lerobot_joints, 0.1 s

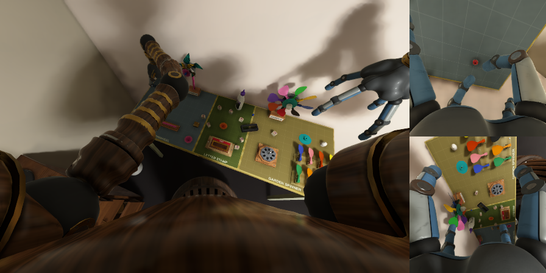R joints 106 95 -73 132 105 -99 -67, 377 -529 359, 0 1 -100, -8 100 1, 195, tips 0 -110 179, 110 0 179, 0 110 179, -110 0 179. L joints -26 72 85 55 -72 -84 -81, 863 256 42, 0 0 -100, -62 79 0, 31, tips 0 28 163, 146 0 157, 0 -23 163, -144 0 160. Torso joints 272. Camera 98 -6 763, 43 -2 -90, -5 -100 0
{"right_j1.pos": 106.3, "right_j2.pos": 94.6, "right_j3.pos": -73.0, "right_j4.pos": 131.7, "right_j5.pos": 105.1, "right_j6.pos": -99.2, "right_j7.pos": -67.1, "right_grip.pos": 100, "right_thumb_x.pos": 0.0, "right_thumb_y.pos": -109.6, "right_thumb_z.pos": 179.1, "right_index_x.pos": 109.8, "right_index_y.pos": 0.0, "right_index_z.pos": 179.0, "right_middle_x.pos": 0.0, "right_middle_y.pos": 109.8, "right_middle_z.pos": 179.0, "right_ring_x.pos": -110.1, "right_ring_y.pos": 0.0, "right_ring_z.pos": 179.0, "left_j1.pos": -25.8, "left_j2.pos": 72.2, "left_j3.pos": 85.0, "left_j4.pos": 55.1, "left_j5.pos": -72.4, "left_j6.pos": -83.7, "left_j7.pos": -81.4, "left_grip.pos": 16, "left_thumb_x.pos": 0.0, "left_thumb_y.pos": 27.5, "left_thumb_z.pos": 163.0, "left_index_x.pos": 145.7, "left_index_y.pos": -0.1, "left_index_z.pos": 157.3, "left_middle_x.pos": -0.2, "left_middle_y.pos": -23.1, "left_middle_z.pos": 163.3, "left_ring_x.pos": -143.6, "left_ring_y.pos": -0.2, "left_ring_z.pos": 159.8, "t1.pos": 271.9}

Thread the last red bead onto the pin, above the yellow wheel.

{"right_j1.pos": 106.3, "right_j2.pos": 94.6, "right_j3.pos": -73.0, "right_j4.pos": 131.7, "right_j5.pos": 105.1, "right_j6.pos": -99.2, "right_j7.pos": -67.1, "right_grip.pos": 100, "right_thumb_x.pos": 0.0, "right_thumb_y.pos": -109.6, "right_thumb_z.pos": 179.2, "right_index_x.pos": 110.1, "right_index_y.pos": 0.0, "right_index_z.pos": 179.1, "right_middle_x.pos": 0.0, "right_middle_y.pos": 110.1, "right_middle_z.pos": 179.1, "right_ring_x.pos": -110.0, "right_ring_y.pos": 0.0, "right_ring_z.pos": 179.1, "left_j1.pos": -25.8, "left_j2.pos": 72.8, "left_j3.pos": 86.4, "left_j4.pos": 54.6, "left_j5.pos": -73.7, "left_j6.pos": -82.8, "left_j7.pos": -81.9, "left_grip.pos": 14, "left_thumb_x.pos": 0.0, "left_thumb_y.pos": 23.5, "left_thumb_z.pos": 163.0, "left_index_x.pos": 145.6, "left_index_y.pos": -0.1, "left_index_z.pos": 157.3, "left_middle_x.pos": -0.2, "left_middle_y.pos": -22.7, "left_middle_z.pos": 163.3, "left_ring_x.pos": -146.3, "left_ring_y.pos": -0.2, "left_ring_z.pos": 157.2, "t1.pos": 272.2}
